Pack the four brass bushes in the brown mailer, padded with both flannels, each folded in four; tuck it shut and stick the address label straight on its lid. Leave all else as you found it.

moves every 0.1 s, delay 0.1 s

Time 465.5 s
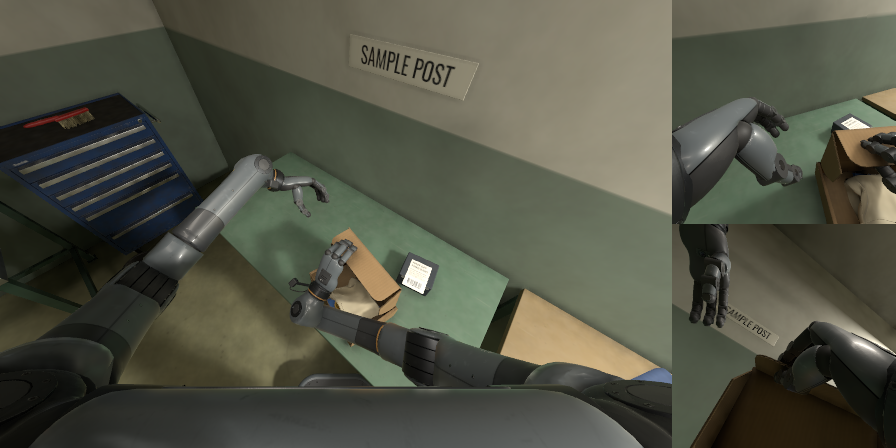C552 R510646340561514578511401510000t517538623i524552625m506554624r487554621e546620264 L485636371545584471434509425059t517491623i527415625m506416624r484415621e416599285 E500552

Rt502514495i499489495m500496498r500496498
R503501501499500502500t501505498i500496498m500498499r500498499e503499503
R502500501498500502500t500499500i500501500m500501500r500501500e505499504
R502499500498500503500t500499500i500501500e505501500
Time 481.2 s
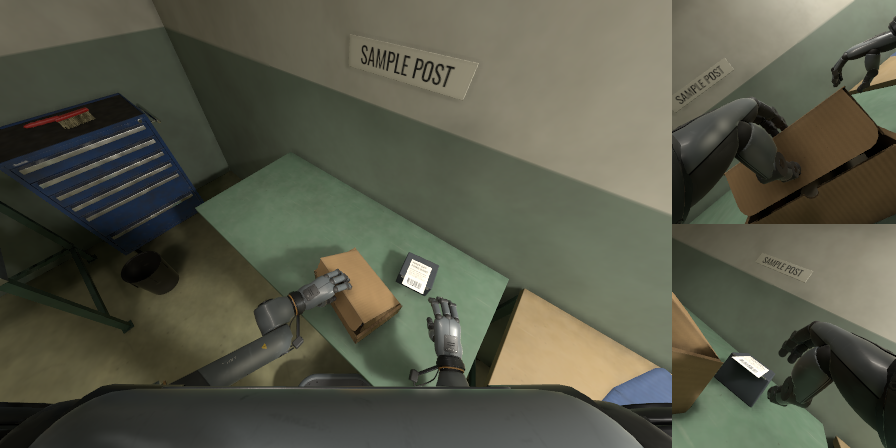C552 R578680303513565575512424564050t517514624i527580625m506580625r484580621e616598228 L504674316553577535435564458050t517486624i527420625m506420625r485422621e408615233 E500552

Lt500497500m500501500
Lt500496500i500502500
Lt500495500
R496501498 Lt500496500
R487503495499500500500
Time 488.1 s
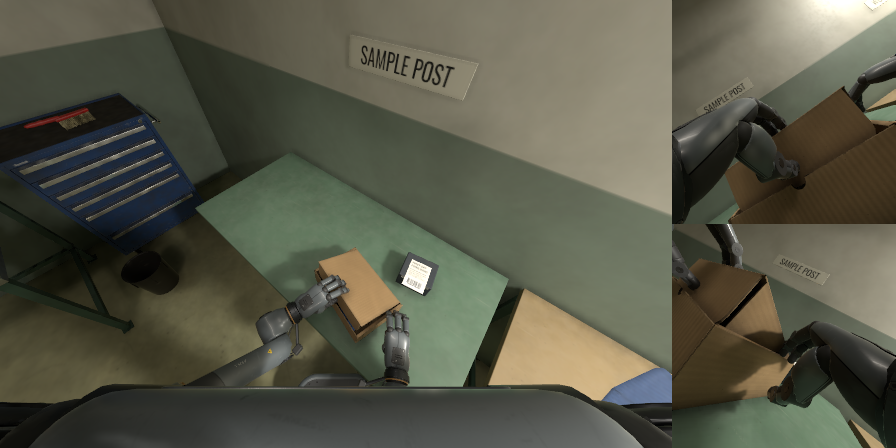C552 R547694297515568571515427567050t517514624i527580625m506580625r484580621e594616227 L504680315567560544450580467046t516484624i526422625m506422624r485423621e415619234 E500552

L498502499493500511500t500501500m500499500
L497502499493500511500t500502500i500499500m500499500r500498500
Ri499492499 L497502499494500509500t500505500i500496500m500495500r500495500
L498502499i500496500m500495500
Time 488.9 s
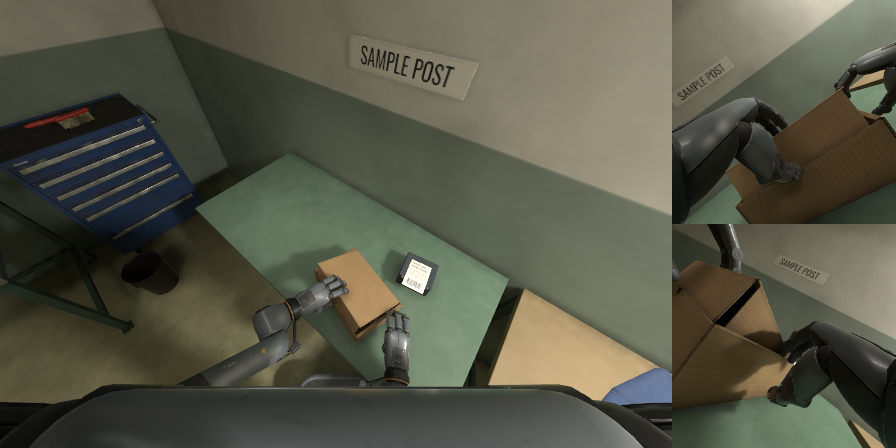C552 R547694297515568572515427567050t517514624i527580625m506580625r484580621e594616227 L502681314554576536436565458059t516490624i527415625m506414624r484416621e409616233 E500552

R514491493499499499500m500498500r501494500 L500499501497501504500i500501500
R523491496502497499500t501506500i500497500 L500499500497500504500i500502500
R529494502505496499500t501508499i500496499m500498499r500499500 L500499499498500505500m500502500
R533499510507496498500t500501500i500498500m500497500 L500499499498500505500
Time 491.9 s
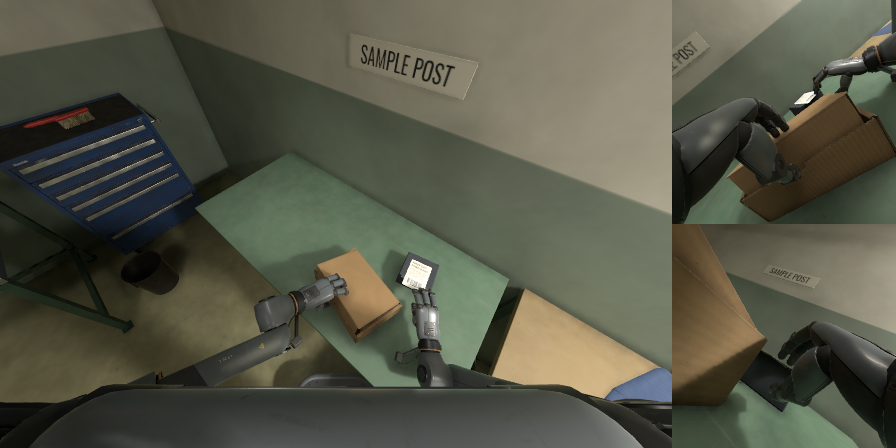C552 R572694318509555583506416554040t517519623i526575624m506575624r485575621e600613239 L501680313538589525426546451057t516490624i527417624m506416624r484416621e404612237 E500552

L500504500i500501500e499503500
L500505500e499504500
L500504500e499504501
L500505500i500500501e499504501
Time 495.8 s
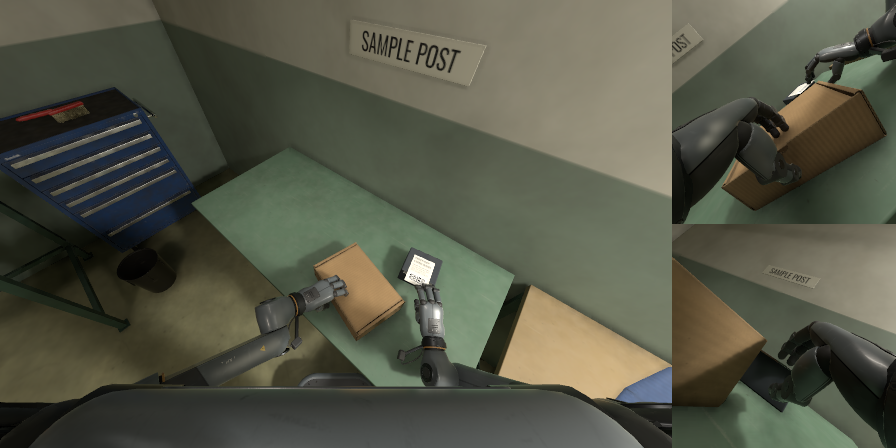C552 R572686318509555583506416554040t517519623i526575624m506575624r485575621e607608238 L501683313538589525426546451057t516490624i527417624m506416625r484416621e406614236 E500552

L500504500
hold
L500505500
L500506500
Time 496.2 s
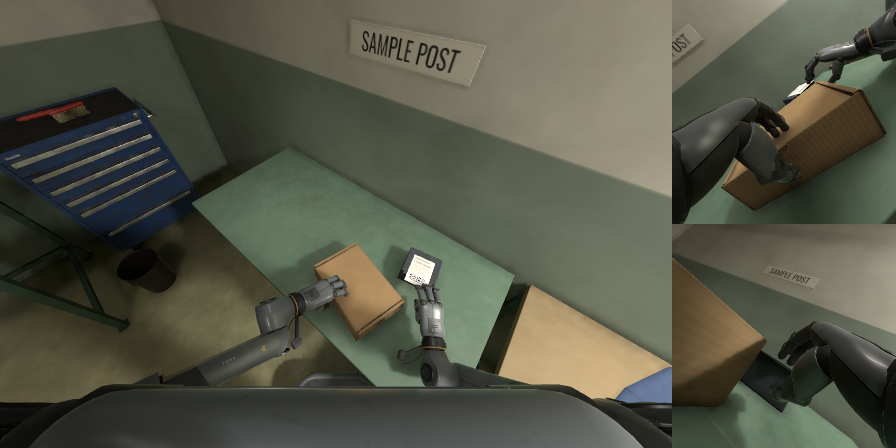C552 R572686318509555583506416554040t517519623i526575624m506575624r485575621e607608238 L501683313538589525426546451057t516490624i527417624m506416624r484416621e406614237 E500552

L500500500500500500500
L500500500499500501500m500503501
L501500501
hold
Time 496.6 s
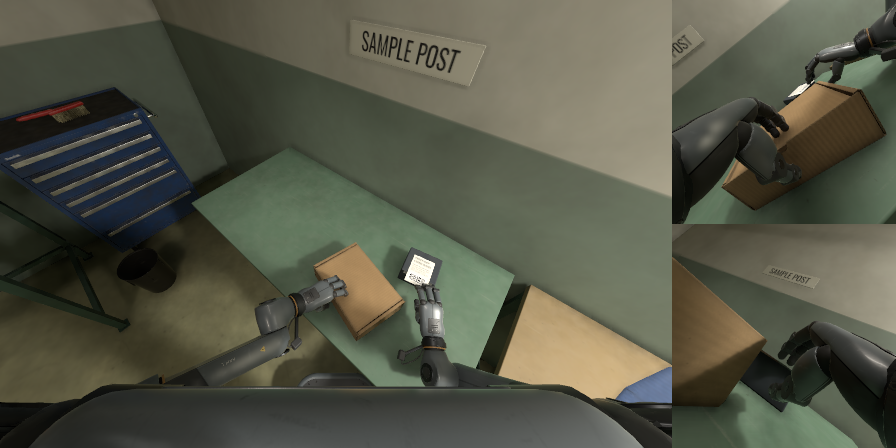C552 R572686318509555583506416554040t517519623i526575624m506575624r485575621e607608238 L501683313539589526426546451057t516490624i527417624m506417624r484416621e406614236 E500552

hold
Lm500501500
L500500500499500501500
L500492501497500505500
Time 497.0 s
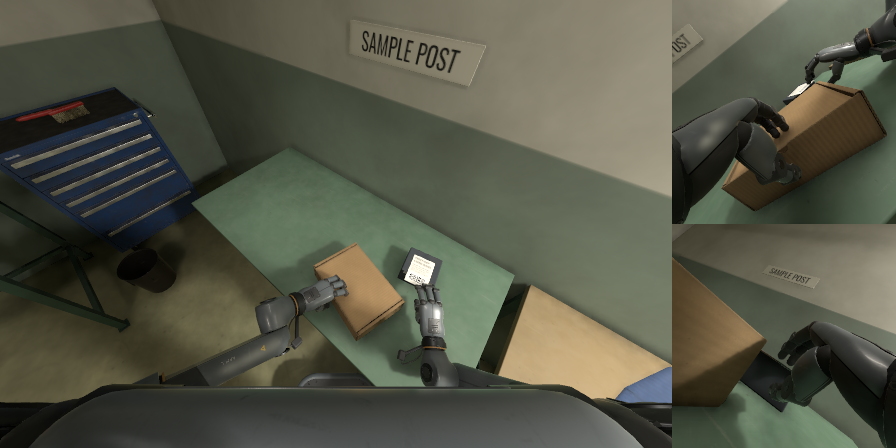C552 R572686318509555583506416554040t517519623i526575624m506575624r485575621e607608238 L501683313538589525426546451057t516490624i527417624m506417625r484416621e406614237 E500552

L501484501495500508500m500501500
L502479502494500509500m500499500
L502477504493501510500
L503477509494503510500
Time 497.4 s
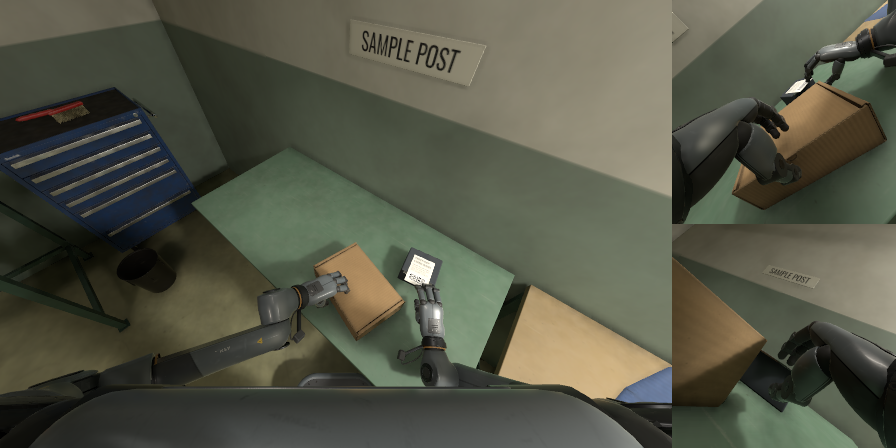C552 R572686318509555583506416554040t517519623i526575624m506575624r485575621e607608237 L501676314528594518421533448056t516490624i527417624m506418625r484416621e401609244 E500552

L504478516495506509500t500497500i500504500m500504500r500503500
L506479523496511507500t500495500i499505500m500505500r500505500
L507480530496515505500i499505500m500505500
L508481535497517505500t500496500i500505500m500505500r500505500e515444570
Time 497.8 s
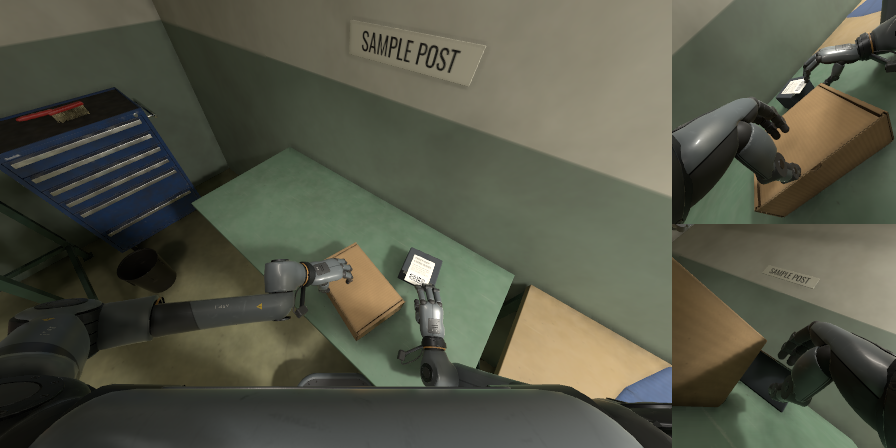C552 R572686318510555583506416554040t517519623i526575624m506575624r485575621e607608238 L503666321517598509412520457050t516487624i527421624m506421625r484419621e397596268 E500552

L508483535498517504500t500496500i500505500m500505500r500505500e523445561
L507488527499513502500t500496500m500505500r500505500e523455545
L506493517499509501500t500496500i500504500m500505500r500505500e521465531
L504495512499507500500t500496500i500504500m500505500r500505500e522466526
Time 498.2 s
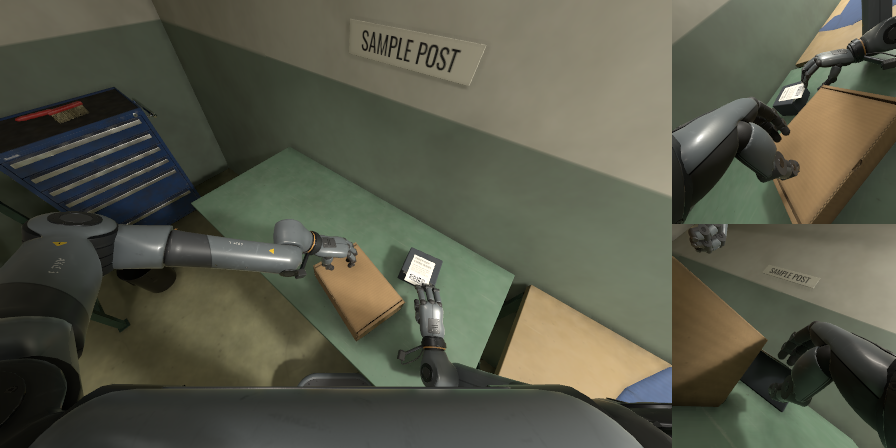C552 R572686317509555583506416554040t517519623i526575624m506575624r485575621e606608237 L506661333514599503404514477040t516482624i526426624m506427625r485425621e404574293 E500552

L504495511499507500500t500496500i500504500m500505500r500505500e528460527
L503497517501506501500t500496500i500504500m500505500r500505500e528468522
L505498519501507500500t500495500i500504500m500505500r500505500e513500507
L508498516499510499500t500495500i500504500m500505500r500505500e502526496
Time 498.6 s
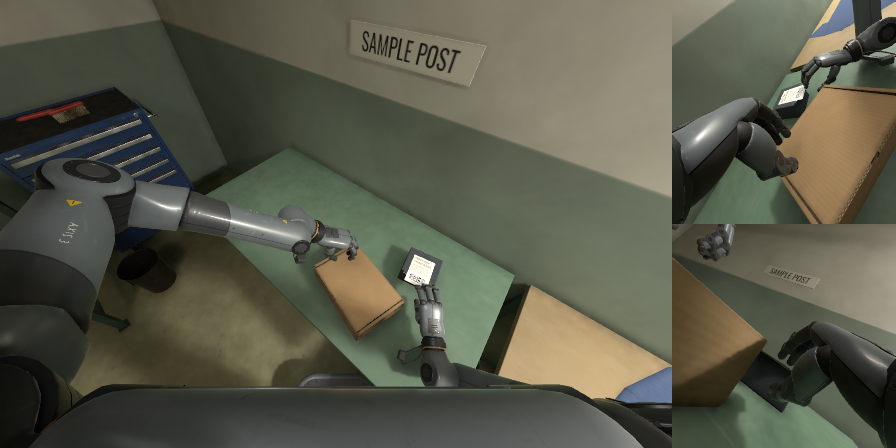C552 R572686318509555583506416554040t517519623i526575624m506575624r485575621e606608237 L507660340513599503402514487030t517478624i526431624m506433625r485431621e415559304 E500552

L508497515498512499500t500495500i500504500m500505500r500505500e505533495
L507497518500512499500t500495500i500504500m500505500r500505500e512527498
L507498519500512498500t500495500i500504500m500505500r500505500e518521501
L508499518500511499500t500495500i500504500m500505500r500505500
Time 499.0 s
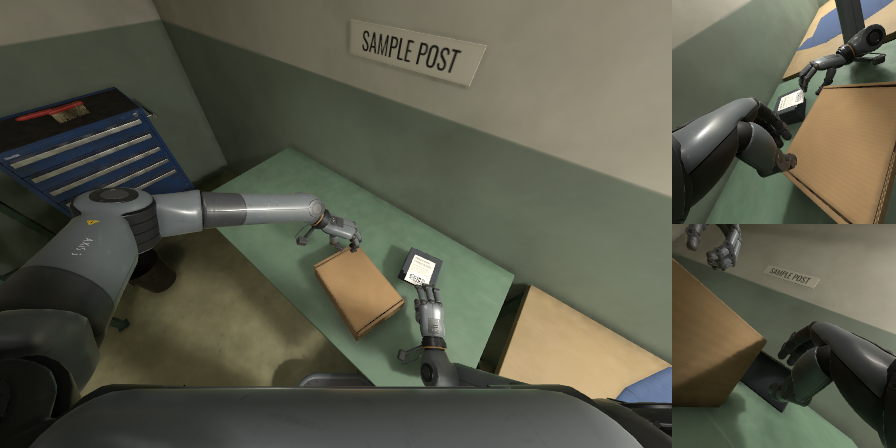C552 R572686318510555583506416554040t517519623i526575624m506575624r485575621e607608237 L511658347516599499401516504019t517472624i525436624m506439625r486437621e419571303 E500552

L506500513500508499500t500495500i500504501m500505500r500505500
L503500506t500495500i500504500m500506500r500505500
Lt500495500i500505500m500506500r500505500
Lt500495500i499506500r500505500
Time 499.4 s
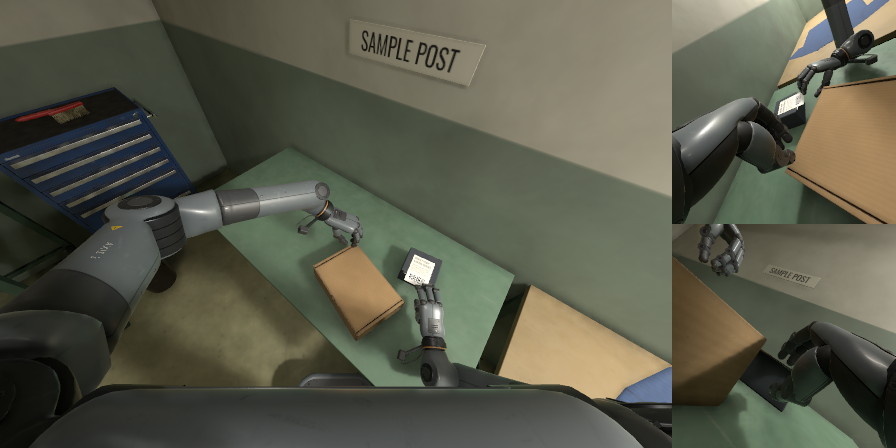C552 R572686317509555583506416554040t517519623i526575624m506575624r485575621e606608237 L513658352517598496402517514007t517466624i525440625m506445625r487443621e425576304 E500552

Lt500495500r500505500
Lt500495500i499506500
Rt500503500i500498500m500498500r500497500 Lt500497500i500502500
R500498503501500500500t500508500i499492500m500492500r500495500 Lt501495498i500504498m500502499
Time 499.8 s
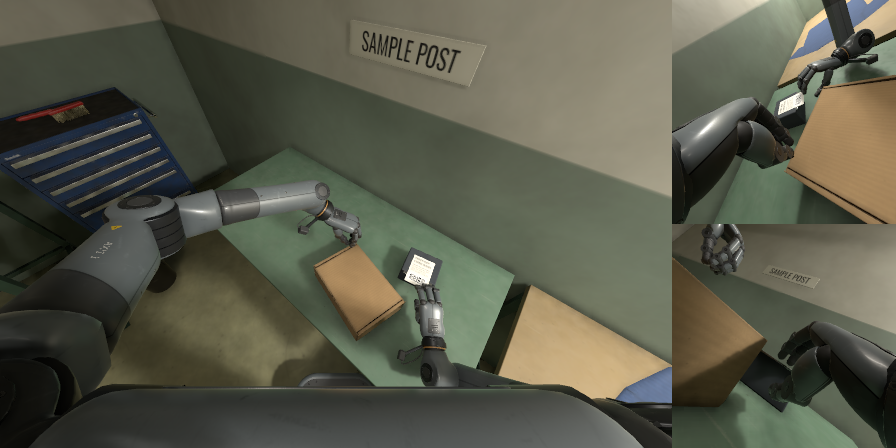C552 R572686318509555583506416554040t517519623i526575624m506575624r485575621e607608237 L513658352517598497402517513000t517461624i524446625m506449625r487448621e425576304 E500552

R500495506502501500500t500502500i500499500m500500501r500495500 Lt501491497i500506498m500503499
R501494509503501500500t500508499i500496500m500498500r500495500 Lt501489496i499507497m500503498
R501494511503501500500t500502500i500497500m500497500r500496500 Lt500497499i500503499m500501499
R501495513502501500500t500503500m500494499r500496500
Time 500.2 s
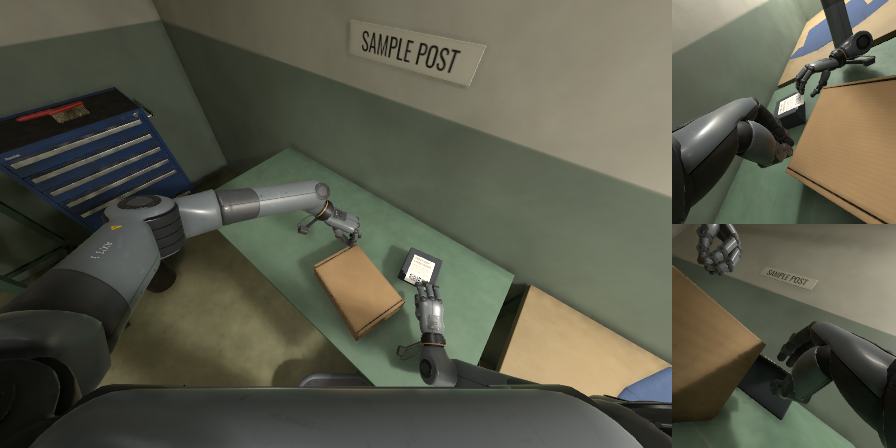C552 R573684321510552585506415552029t517525623i526570625m506572625r485569621e606608238 L513658352517598497402517513000t516458623i524448624m506450624r487449621e425576304 E500552

R501497513501501500500t500502501i500496500m500495500r500497500
R501499512501501500500t500504500m500499500 Lm500501500
R500499510t501512497i499493498m500497499
R500499505t500501500i500499500m500499500
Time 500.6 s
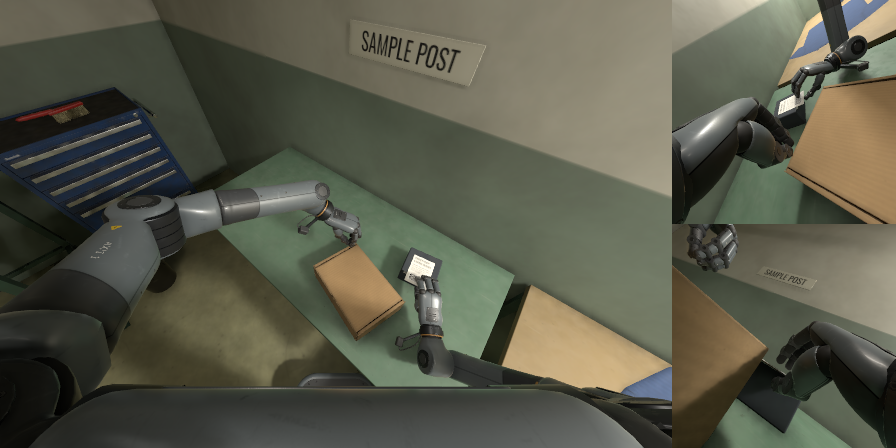C552 R573683326511550586507414550021t517529623i525566624m506566624r486566621e605609241 L513658352517599497402517513000t516459623i524448624m506449624r487449621e425576304 E500552

Rt500505499i500497500m500498500
Rt499495501i500503501m500500501
hold
Rt500499501i500499500m500498500r500497500
Rt500503501i500496500m500495500r500494500
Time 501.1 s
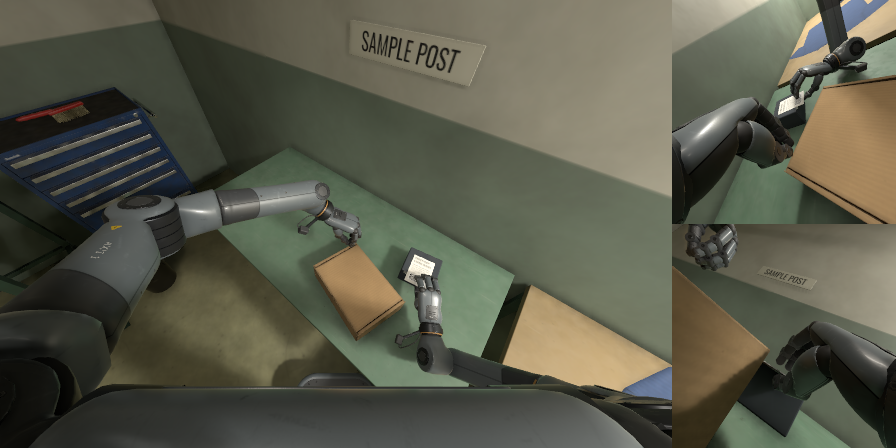C552 R573683327512550586507414550018t517531623i525564624m506565625r486565621e605609241 L513658352517599497402517513000t516459623i524448624m506449625r487449621e425576304 E500552

Rm500495500
Rt500505500i500496500m500495500r501494500
Rt500505500i500496500m500495500r501494500
Rt500505500i500496500m500495500r501494500
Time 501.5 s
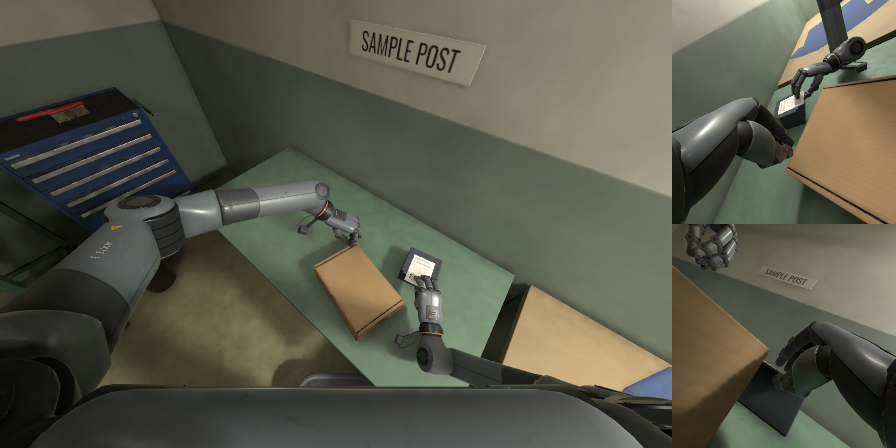C552 R573683327512550586507414550010t517534624i525560624m506560625r486559621e605609241 L513658352517599497402517513000t516459623i524448624m506449625r487449621e425576304 E500552

Rt500505500i500495500m500495500r501494500
Rt500505500i500495500
Rt500500499i500495500m500500499r500499499
Rt500504498i500499499m500498498r500498499
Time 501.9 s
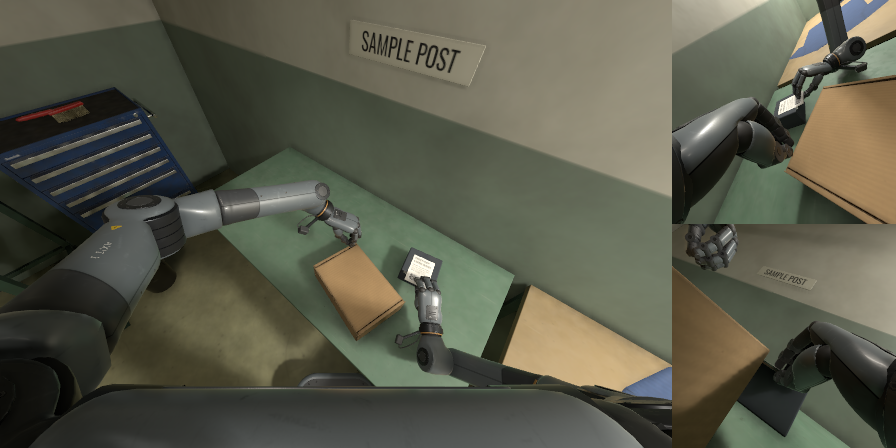C552 R573682327512550586507414550001t517538624i524556625m506556626r487553622e605609241 L513658352517599497402517513000t516459623i524448624m506449625r487449621e425576304 E500552

Rt501509497i500497498m500496498r500497499
Rt502515495i500495497m500495498r500498499
Ri499493498r500498499
R500501500500500500500i499492497m500495498r500497499
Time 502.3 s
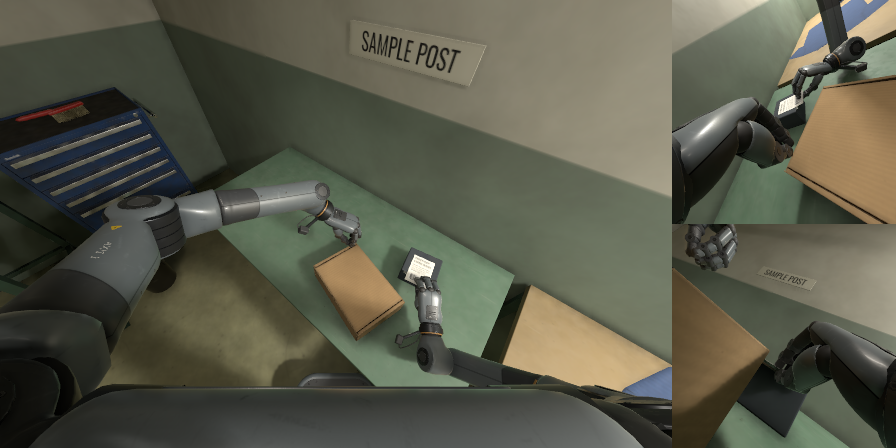C552 R573682327512550586507413550000t517540623i524556624m506556625r487553621e605609241 L513658352517599497402517513000t516459623i524448624m506449625r487449621e425576304 E500552

Rt501510496
hold
Rm500495498
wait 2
R500501500
R500499501
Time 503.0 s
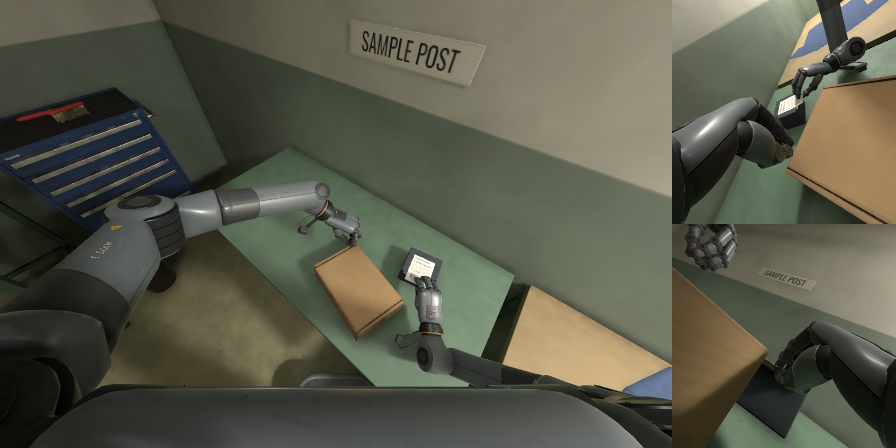C552 R573682327512550586507413549000t517541623i524555624m506555624r487552621e605609241 L513658352517598497402517513000t516459623i524448624m506449625r487449621e425576304 E500552

R501496501
R501495501
R501495501
R501495501
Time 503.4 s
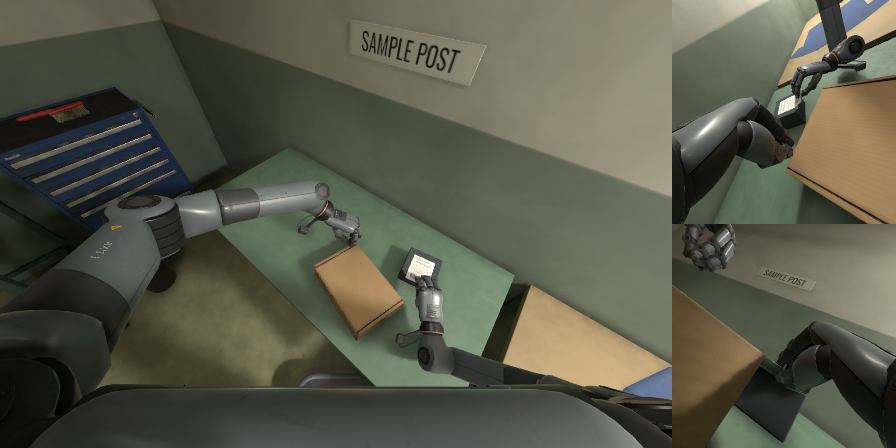C552 R573681327512550586507413550000t517541622i524555624m506553624r487551621e606608241 L513658352517598497402517513000t516459623i524448624m506449625r487449621e425576304 E500552

R501495501
R501494501
R501494501
R501494502
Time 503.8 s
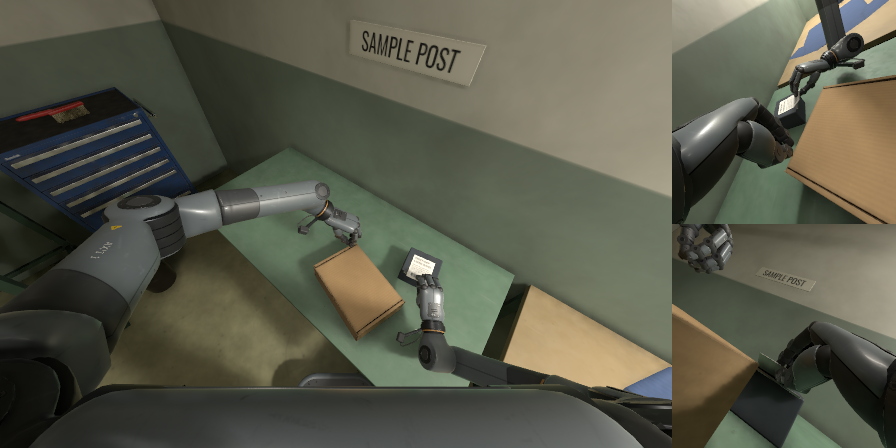C552 R573679328512550586507413550000t517541622i524555624m506553624r487550621e608607241 L513658352517598497402517513000t516459623i524448624m506449625r487449621e425576304 E500552

R501495502t501510497m500499500r500499500
R501495501
R501495501
R501495501
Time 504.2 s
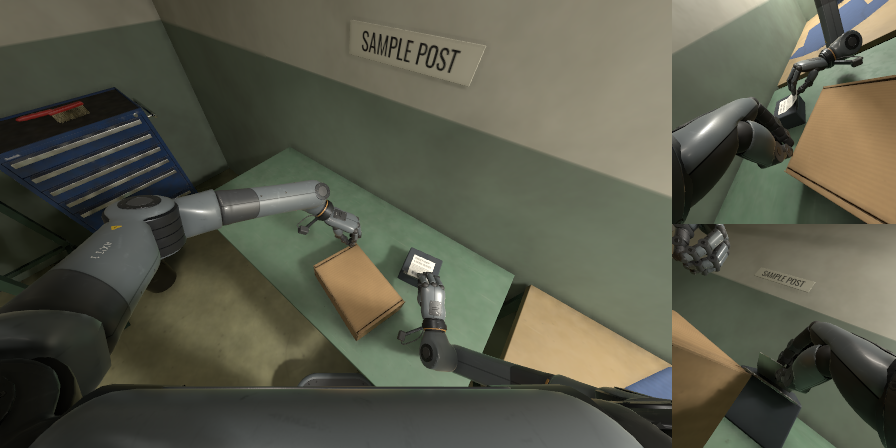C552 R574676328512550586507413550000t517542623i524555624m506553624r487549621e609606241 L513658352517599497402517513000t516459623i524448624m506449625r487449621e425576304 E500552

R500496501
hold
hold
hold
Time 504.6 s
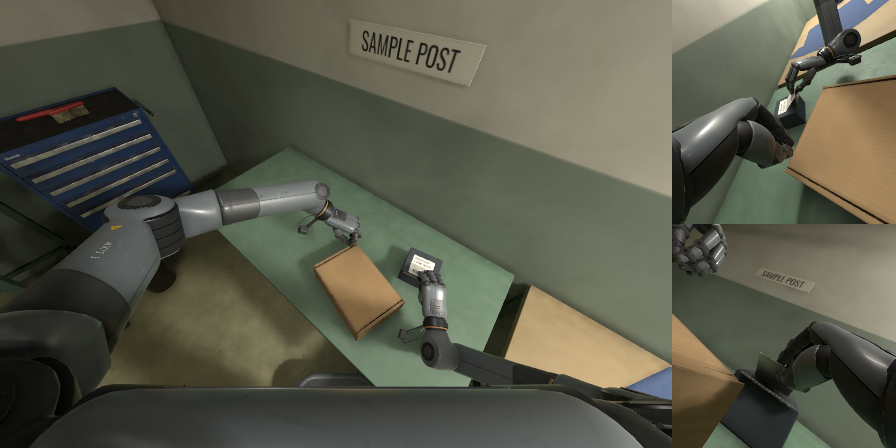C552 R574675329512550586507413550000t517542623i524556624m506553624r487549620e610605240 L513658352517599497402517513000t516459623i524448624m506449625r487449621e425576304 E500552

hold
hold
R499499499
R500499499t501508497i499493497m500496498r500499500
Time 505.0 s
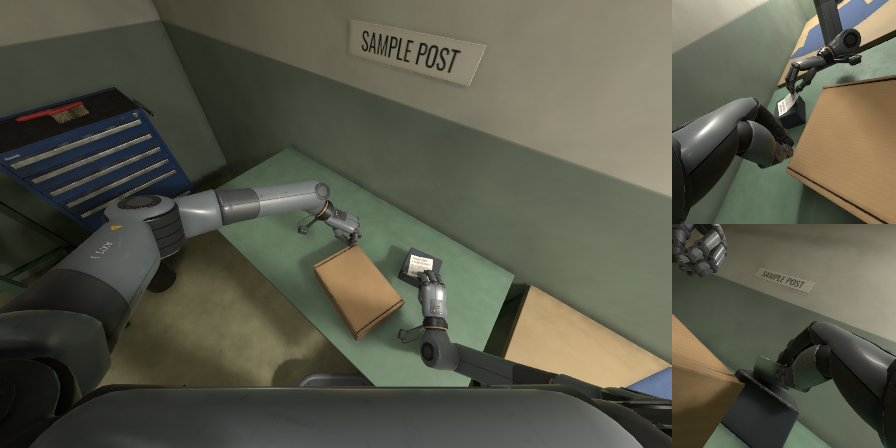C552 R574675329512550586507413550000t517543623i524554624m506555625r487549620e610605240 L513658352517599497402517513000t516459623i524448624m506449625r487449621e425576304 E500552

hold
Rt501504499i500495498m500496498
hold
R500498500
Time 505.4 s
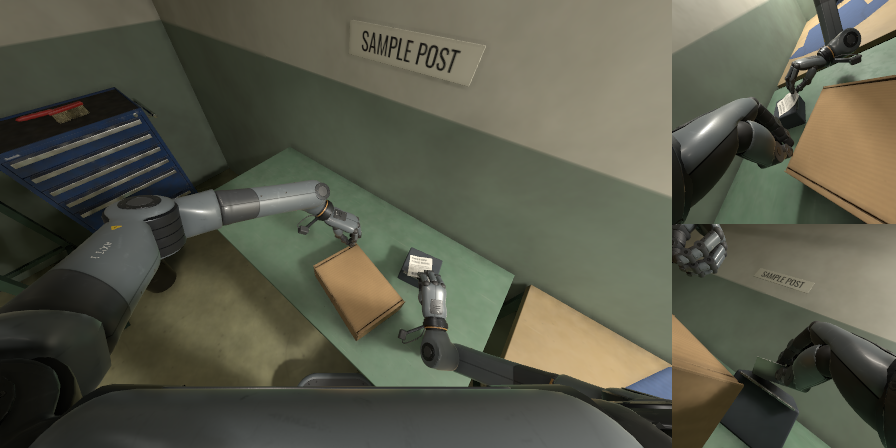C552 R574675329512550586507413550000t517542623i524554624m506554625r487548621e610605240 L513658352517599497402517513000t516459623i524448624m506449625r487449621e425576304 E500552

R499490499
R499482498
R499477497
R497476497
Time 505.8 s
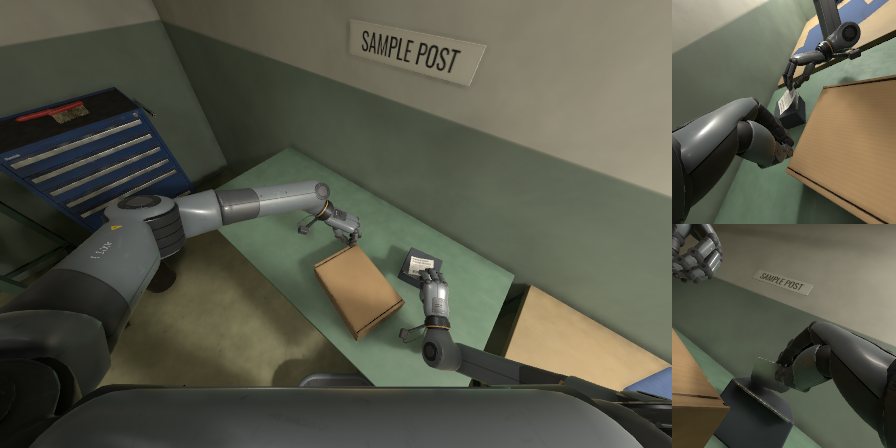C552 R574669328512550586507414550000t517541623i524554624m506554625r487548620e612602239 L513658352517598497402517513000t516459623i524448624m506449625r487449621e425576304 E500552

R491477496501501500500
R485480494502503500500
R478484492503507501500
R473488491504510502500
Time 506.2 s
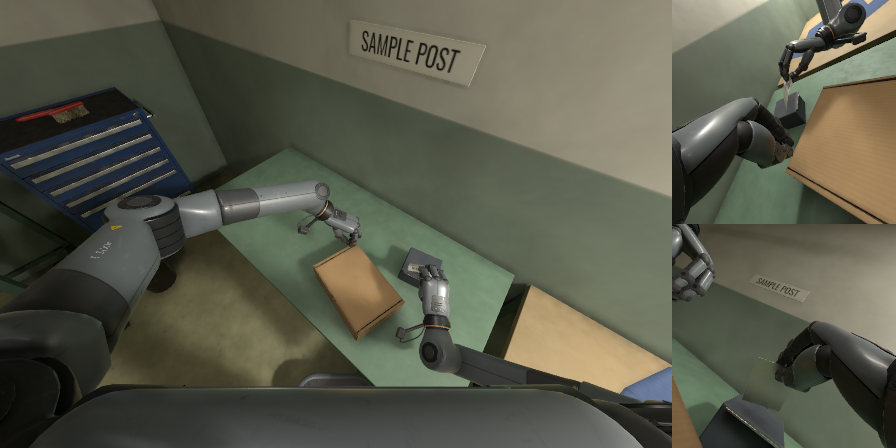C552 R569660326515549586509413548000t517541623i524554624m506554625r487548620e615599237 L513658352517599497402517513000t516459623i524448624m506449625r487449621e425576304 E500552

R467491489504511502500
R464492489505511502500e471528497
R461494490505511502500e465529500
R460497492504511502500e459528501
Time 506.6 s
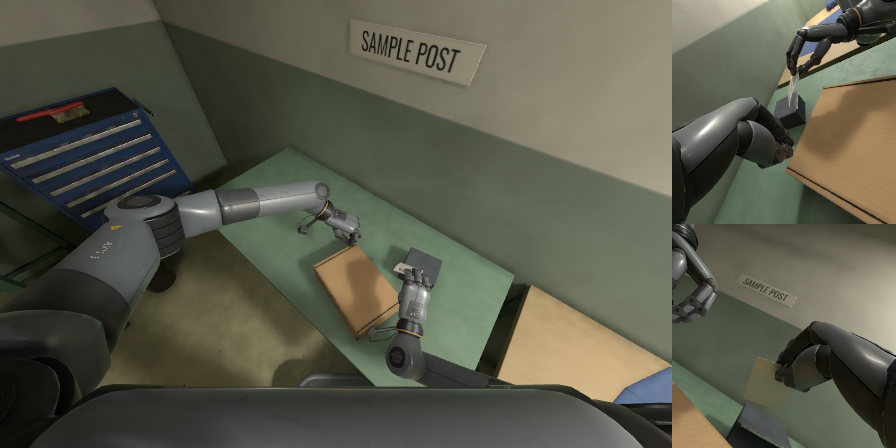C552 R555656321527544585519411540000t517541623i524554624m506554625r487548620e605609234 L513658352517599497402517513000t516459623i524448624m506449625r487449621e425576304 E500552

R459500495503510502500
R460502498503508501500
R463504500503507501500
R465505501503507501500t501507498i500495498
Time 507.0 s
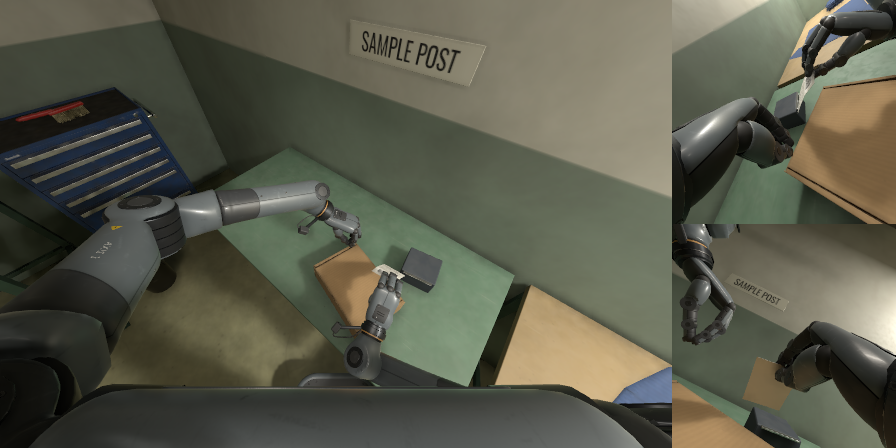C552 R538656319539541583527409532000t517541623i524554624m506554625r487548620e587621235 L513658352517598497402517513000t516459623i524448624m506449625r487449621e425576304 E500552

R467505502502506501500t501508497i500494498m500496498
R470504502502505501500t501509497e459508500
R472504501501505502500i499493498m500495498r500499500
R474505500501505502500t501507498i500494498m500496498
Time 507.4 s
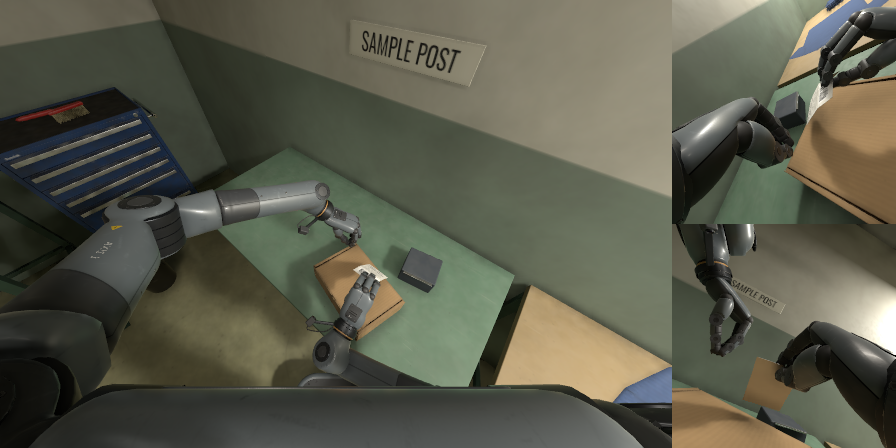C552 R524658319546538580531408526000t517542623i524554624m506554625r487548620e568626237 L513659352517599497402517513000t516459623i524448624m506449625r487449621e425576304 E500552

R476504501502504501500t501505498i500495498
R479503502501504501500t501506498r500501500
R488502502t501505498i500496498
R496501500
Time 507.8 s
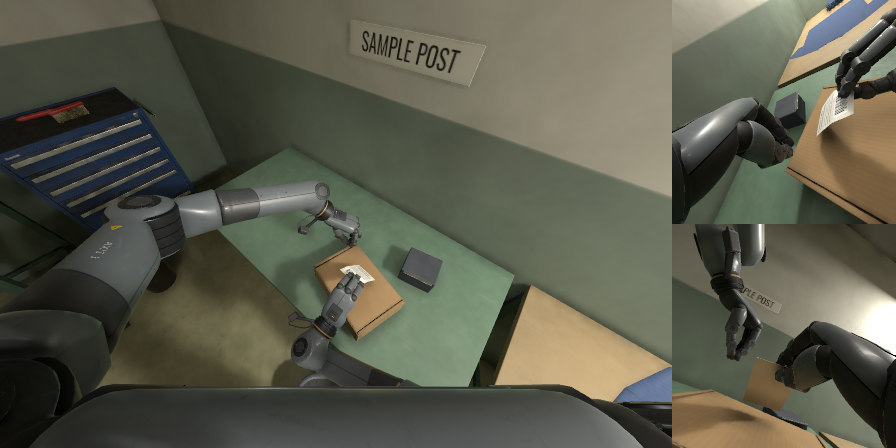C552 R514660319550537578534409522000t517541623i524554624m506554625r487548620e553626240 L513658352517599497402517513000t516459623i524448624m506449625r487449621e425576304 E500552

hold
hold
hold
hold
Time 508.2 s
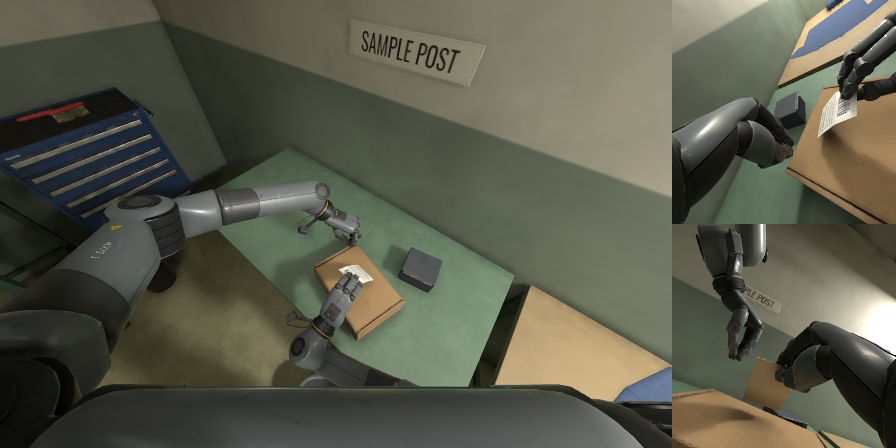C552 R514660319550538578534409522000t517541623i524554624m506554625r487549621e551626240 L513658352517599497402517513000t516459623i524448624m506449625r487449621e425576304 E500552

R500500501
R501500501
hold
hold
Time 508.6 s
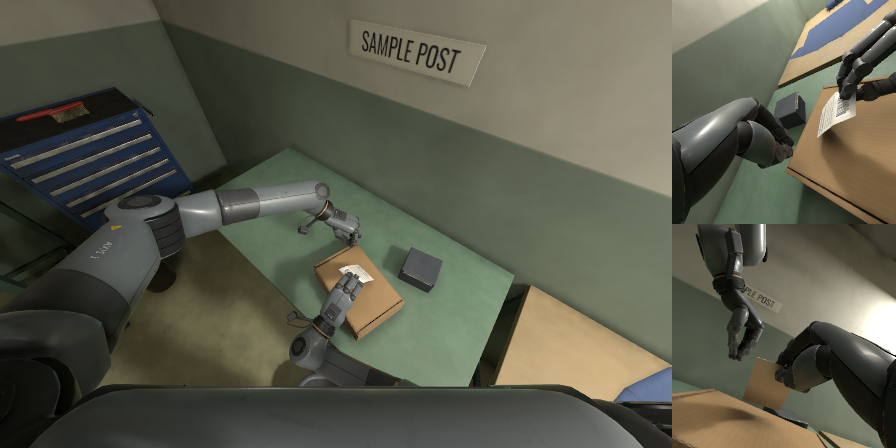C552 R514660319550538578534409523000t517541623i524554624m506554625r487549621e552626240 L513658352517598497402517513000t516459623i524448624m506449625r487449621e425576304 E500552

hold
hold
R500501501500501500500
R501501501500502501500
R502501502500503502500
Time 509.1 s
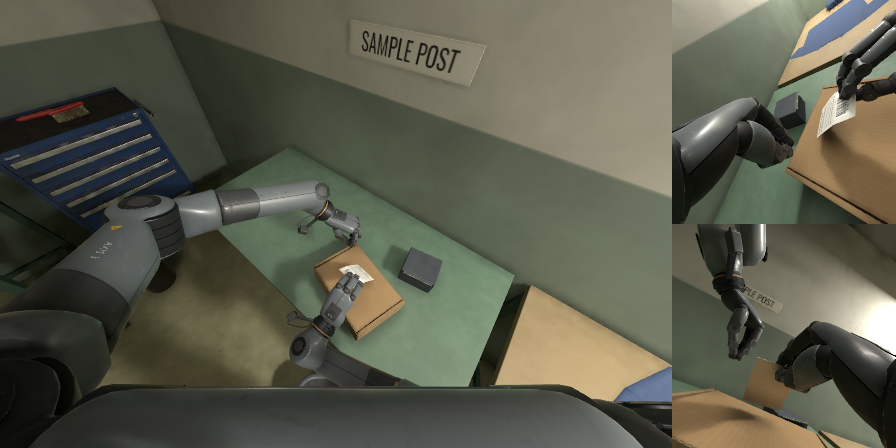C552 R514660320551538578534409522000t517541623i524554624m506554625r487549621e551626240 L513658352517598497402517513000t516459623i524448624m506449625r487449621e425576304 E500552

R503502502500504503500
R503502502500504503500
R503502502500504502500
R503502502500505502500e496499507
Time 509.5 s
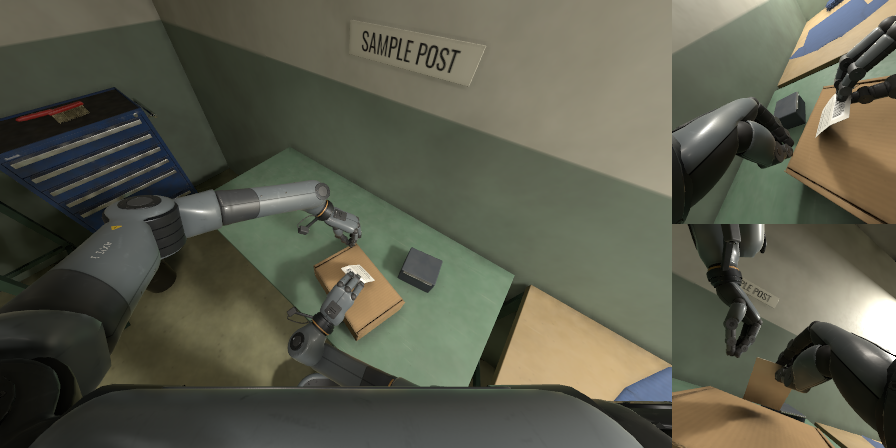C552 R515661320553540575539410521000t517541623i524554624m506554625r487549621e549626241 L513658352517599497402517513000t516459623i524448624m506449625r487449621e425576304 E500552

R504502502500505503500
R504502503500504503500e497499507
R503501503499504502500e498498507
R502501502500503502500
